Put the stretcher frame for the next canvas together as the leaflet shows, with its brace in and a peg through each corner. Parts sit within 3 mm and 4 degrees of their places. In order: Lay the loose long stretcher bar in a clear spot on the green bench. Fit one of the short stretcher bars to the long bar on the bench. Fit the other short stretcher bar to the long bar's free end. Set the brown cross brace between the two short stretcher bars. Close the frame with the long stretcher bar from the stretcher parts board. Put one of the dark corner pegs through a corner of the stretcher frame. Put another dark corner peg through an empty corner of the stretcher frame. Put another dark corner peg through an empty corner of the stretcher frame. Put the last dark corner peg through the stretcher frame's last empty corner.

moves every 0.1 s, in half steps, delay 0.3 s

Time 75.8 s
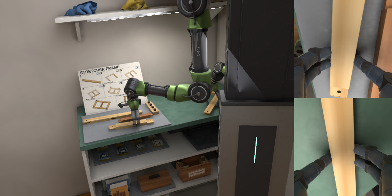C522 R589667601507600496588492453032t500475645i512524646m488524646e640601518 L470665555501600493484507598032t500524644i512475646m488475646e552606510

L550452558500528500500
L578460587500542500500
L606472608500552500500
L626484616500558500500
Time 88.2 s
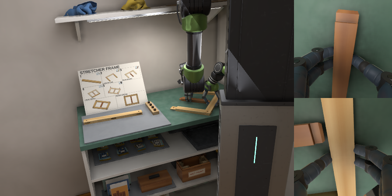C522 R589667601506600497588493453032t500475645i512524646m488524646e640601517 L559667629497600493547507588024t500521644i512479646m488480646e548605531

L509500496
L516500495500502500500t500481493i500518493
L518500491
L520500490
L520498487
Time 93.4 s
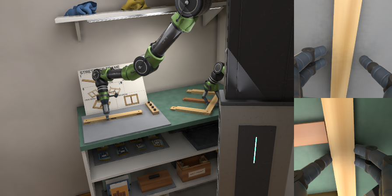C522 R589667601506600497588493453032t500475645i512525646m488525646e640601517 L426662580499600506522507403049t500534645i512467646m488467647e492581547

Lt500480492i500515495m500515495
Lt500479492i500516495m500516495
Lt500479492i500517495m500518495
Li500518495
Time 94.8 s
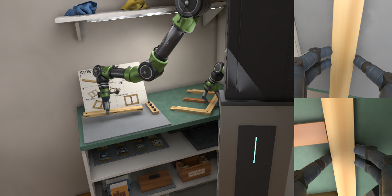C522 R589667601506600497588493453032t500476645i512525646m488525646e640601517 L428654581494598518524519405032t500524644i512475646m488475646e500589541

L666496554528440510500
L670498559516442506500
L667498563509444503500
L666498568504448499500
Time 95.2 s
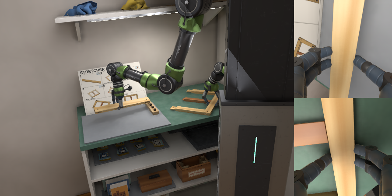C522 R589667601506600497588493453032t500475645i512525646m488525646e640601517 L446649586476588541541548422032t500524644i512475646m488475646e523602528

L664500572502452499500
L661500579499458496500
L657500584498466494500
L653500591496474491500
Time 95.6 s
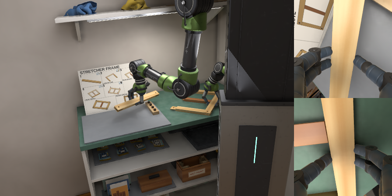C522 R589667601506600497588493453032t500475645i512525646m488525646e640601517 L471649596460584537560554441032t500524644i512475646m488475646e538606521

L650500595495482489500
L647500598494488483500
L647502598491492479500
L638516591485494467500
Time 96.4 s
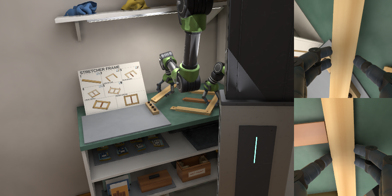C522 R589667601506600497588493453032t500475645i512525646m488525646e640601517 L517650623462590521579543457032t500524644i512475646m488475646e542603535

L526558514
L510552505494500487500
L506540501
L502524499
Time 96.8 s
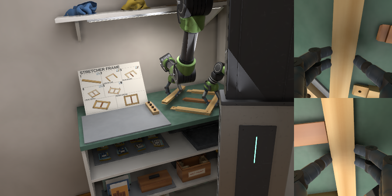C522 R589667601506600497588493453032t500476645i512525646m488525646e640601517 L531659632488599506588514454032t500524644i512475646m488475646e539597551

hold
hold
hold
hold
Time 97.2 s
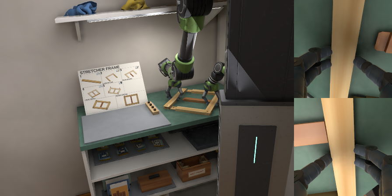C522 R589667601506600497588493453032t500475645i512525646m488525646e640601517 L533666633493600503588508454032t500524644i512475646m488475646e538596555

L508500495
L515500490
L528500484
L536500479
L544500476500502500500
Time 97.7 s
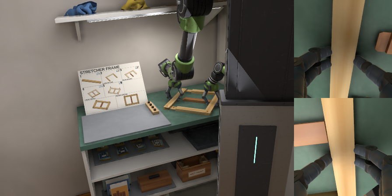C522 R589667601506600497588493453032t500475645i512525646m488525646e640601517 L533667633493600504588508454032t500524644i512475646m488475646e538596555

L546500475
L541500478
L532500484
L521500489
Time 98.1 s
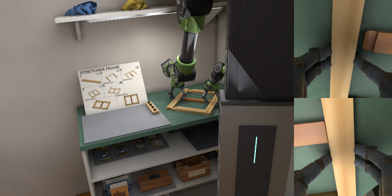C522 R589667601506600497588493453032t500475645i512525646m488525646e640601517 L538667630493600504588508453032t500524644i512475646m488475646e540597552

hold
hold
hold
Rt500516495i500486496m500487496 Lt500485496i500514496m500514496
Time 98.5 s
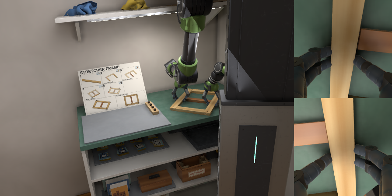C522 R589667601506600497588493453032t500475645i512525646m488525646e640601517 L543667628493600504588508453032t500524644i512475646m488475646e542599549

R502496499t500505499i500495499m500495499 L503494498t500495499i500505499m500505499
R502478499t500499500i500501500m500501500 L503476498t500501500i500499500m500499500
R503458498t500498500i500502500m500502500 L501456497t500502500i500498500m500498500
R514448496t500497500i500503500m500503500 L491444494504494499500t500503500i500497500m500497500
R531448489t500496500i500503500m500503500 L475446488506484498500t500504500i500496500m500496500
R565452482t500491500i500508500m500508500 L445452474508470497500t500505501i500495500m500495500
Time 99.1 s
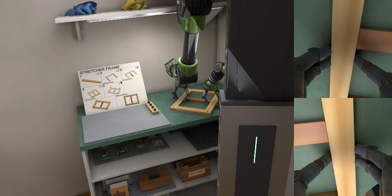C522 R589666601507600496588492453035t500474645i512527646m488527646e640601517 L543666628493600503588508453035t500526644i512473646m488473647e542599548

R596452475t500492500 L414458463507456496500t500505501
R623454472t500494500 L383470452502446496500
R632458469 L364484445497440495500
R617464471i500502501m500502501 L355494442493438493500t500501500
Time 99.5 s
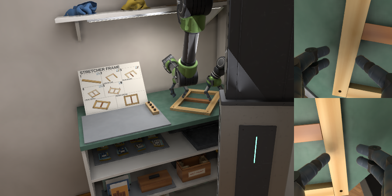C522 R595658600506600497588493453047t500468645i512532646m488532646e642602515 L538658626494600506592508461044t500530645i512469646m488469647e541600545

R590472477 L349498441492438491500
R555480486 L349500441495440492500
R529490493 L357502442496442493500
L383502452497450495500
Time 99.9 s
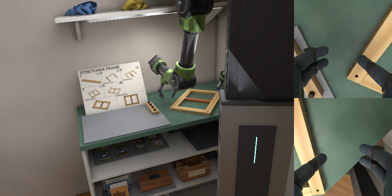C522 R613652595506600497588493453055t500464645i512536646m488536646e649604507 L518655618496600503600504492048t500533645i512468646m488468647e536602538

R506498498500500500500 L411504462499462498500
L447502477500476500500
R503498498 L474500486
hold
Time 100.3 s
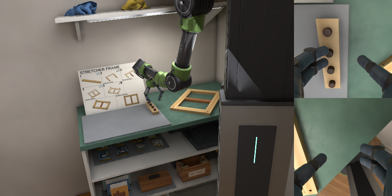C522 R618650594506600497588493453055t500464645i512536647m488536647e650605505 L497656610500600500598500521048t500533645i512468646m488468647e530602536

hold
hold
L501506497t500496500i500504500m500504500
L502512499t500488500i500512500m500512500
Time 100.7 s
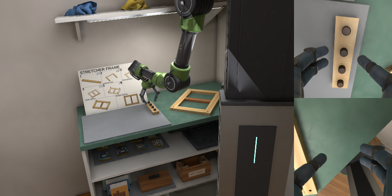C522 R619650594506600497588493453055t500464645i512536647m488536647e650605505 L492656608500600500596500529048t500533645i512468646m488468647e528602535

L502518499m500512500
L502520499t500497500i500502500m500502500
L501520497t500490497i500508498m500508498
L501518497t500498500i500502500m500502500
Lt500491497i500508498m500508498
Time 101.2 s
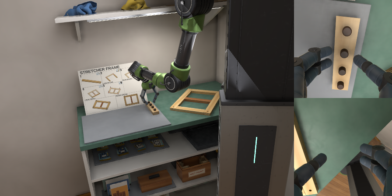C522 R618650594506600497588493453055t500464645i512536647m488536647e650605505 L492658608500600500596500529030t500524645i512476647m488477647e528602535

Lt500502502i500500501m500500501
Lt500496499i500503499m500503499
Lt500504502i500498501m500498501
hold
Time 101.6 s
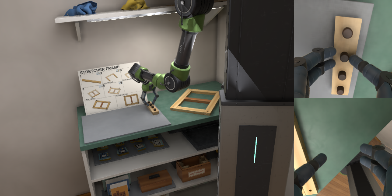C522 R618650594506600497588493453055t500464645i512536647m488536647e650605505 L492661608500600500596500529020t500518644i512481646m488481646e528602535

hold
L504498499t500497501i500503501m500504501
L506498498
L509498499t500496500i500505500m500501500
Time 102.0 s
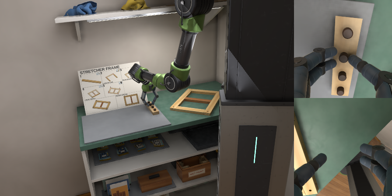C522 R618650594506600497588493453055t500464645i512536647m488536647e650605505 L492661608500600500596500529019t500518645i512482646m488482646e528602535

L509500499t500499500i500506500m500500499
L509500499t500501500i500506500
Lt500499500i500501500m500504499
Lt500496498i500501498m500507498
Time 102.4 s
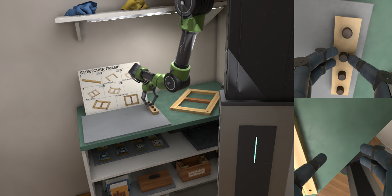C522 R618650594506600497588493453055t500464645i512536647m488536647e650605505 L492660608500600500596500529016t500516646i512484647m488481648e528602535

Lt500494498i500501498m500509498
hold
hold
hold
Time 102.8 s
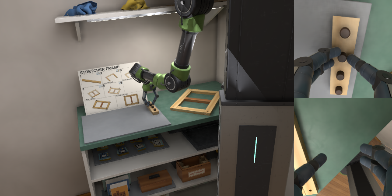C522 R618650594506600497588493453055t500464645i512536647m488536647e650605505 L493660608499600500596501529014t500515645i512488646m488478647e529602535

hold
hold
L503500498501500497500
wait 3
Li500501500
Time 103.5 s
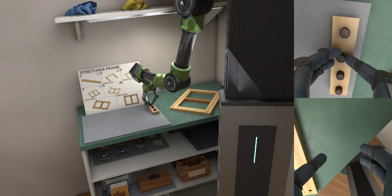C522 R618650594506600497588493453055t500464645i512536647m488536647e650605505 L493660608499600500596501528011t500512644i512489645m488478648e529602535

L503498498t500501500i500499500m500507498
L501498497t500506501i500494501m500504499
L498498497t500509501i500492501m500502499
Li500493501
L499498496500498500500m500502499
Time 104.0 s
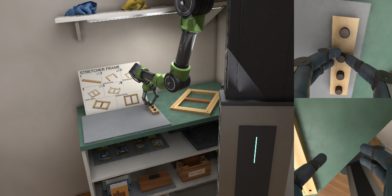C522 R618650594506600497588493453055t500464645i512536647m488536647e650605505 L493660608500600500596500528012t500512644i512488645m488478648e529602535

Lm500502499
hold
hold
Lt500497500i500504500m500504500
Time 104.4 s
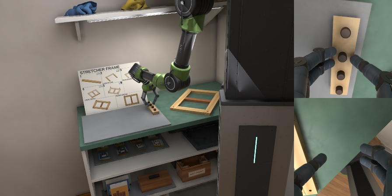C522 R619650594506600497588493453055t500464645i512536647m488536647e650605505 L492660608501600500596500529023t500521645i512481646m488480647e528602535

Lt500496500i500505500
L502498499t500496500i500505500m500504500
L504498499t500496500i500505500m500504500
Lt500496500i500505500m500504500
L504498499t500496500i500505500m500504500
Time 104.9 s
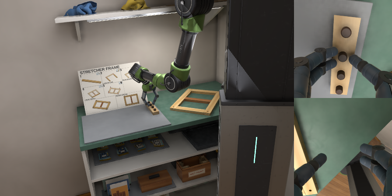C522 R618650594506600497588493453055t500464645i512536647m488536647e650605505 L492660608500600500596500529017t500518645i512484647m488483646e528602535

Lt500496500m500504500
Lt500498499i500502499m500501499
Lt500496498i500504498m500503499
Lt500495498
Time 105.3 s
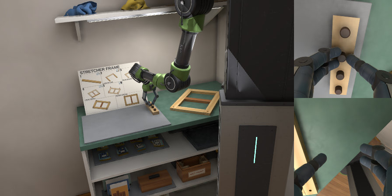C522 R618650594506600497588493453055t500464645i512536647m488536647e650605505 L493660608500600500596500529008t500514645i512489647m488488646e528602535

Li500505498m500504499
hold
L501496497m500505498
L501488497t500495498
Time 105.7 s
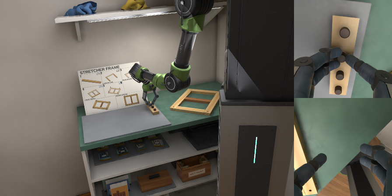C522 R618650594506600497588493453055t500464645i512536647m488536647e650605505 L493660608500600500596500529006t500512645i512490646m488488646e529602535

L501474497
L502458499
L504446499
L525452505
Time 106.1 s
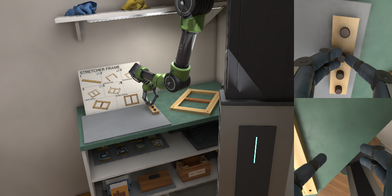C522 R618650594506600497588493453055t500464645i512536647m488536647e650605505 L493660608500600500596500529005t500512645i512490646m488489646e529602535

L551466512
L595482524
L633490535
L663496544
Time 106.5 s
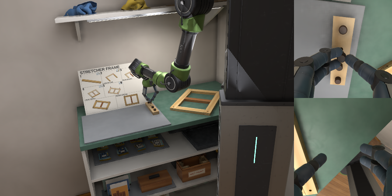C522 R618650594506600497588493453055t500464645i512536647m488536647e650605505 L494653609500600500596500529005t500512645i512490646m488489646e529602535

L678496549
L683498550
L683498550502502499500t500494498i500505498m500505498
L683498550m500506498
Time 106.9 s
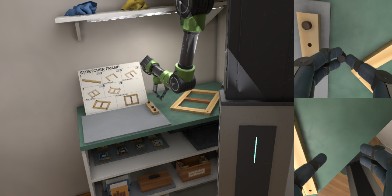C522 R618650594506600497588493453055t500464645i512536647m488536647e650605505 L513652615500600499596500529005t500512645i512490646m488489646e535603533

L685498549
L686498551
L686496551
L686498551
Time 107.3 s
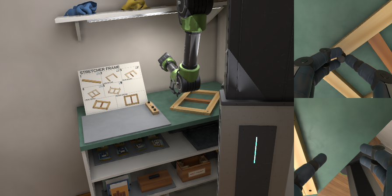C522 R618650594506600497588493453055t500464645i512536647m488536647e650605505 L541652623499600499596501528005t500512645i512490646m488489646e541604533

L686498551
L687498552
L686498551
L681506551
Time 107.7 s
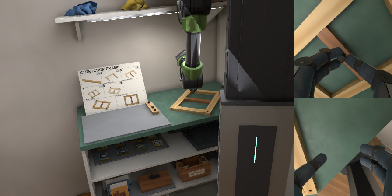C522 R619650594506600497588493453055t500464645i512536647m488536647e650605505 L569651631500600499596501528005t500512645i512490646m488489646e547603539

L669516547
L639528538
L601534527
L560526516
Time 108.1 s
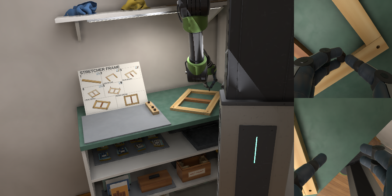C522 R619650594506600497588493453055t500464645i512536647m488536647e650605504 L597652639500600499596501528005t500512645i512490646m488489646e556598549

hold
hold
Lt500496498i500503499m500504498
hold
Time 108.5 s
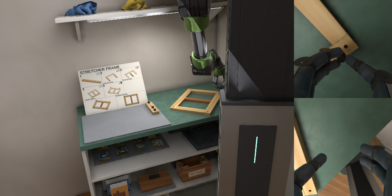C522 R619650594506600497588493453055t500464645i512536647m488536647e650605504 L613657643500600499596500528005t500512645i512490646m488489646e564592558

hold
Lt500496499m500504499
hold
L498498501
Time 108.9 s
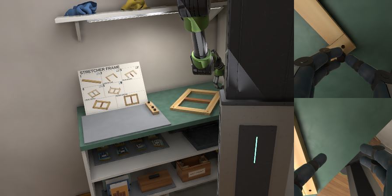C522 R619650594506600497588493453055t500464645i512536647m488536647e650605504 L614657644500600500596500528005t500512644i512490646m488489646e565592558

hold
hold
hold
hold
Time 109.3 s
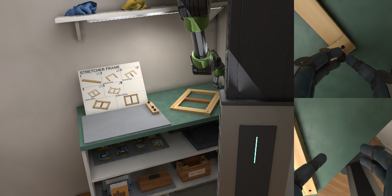C522 R619650594506600497588493453055t500464645i512536647m488536647e650605504 L614657644500600500596500528005t500512645i512490646m488489646e565592559

L500500500
L501502504
L500504507
L498506508
L499508506
L498510501
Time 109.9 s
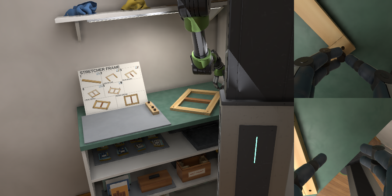C522 R619650594506600497588493453055t500464645i512536647m488536647e650605504 L614657644500600500596500528005t500512645i512490646m488489646e565592559

L501512497
L501514497
L502514499
L502514499
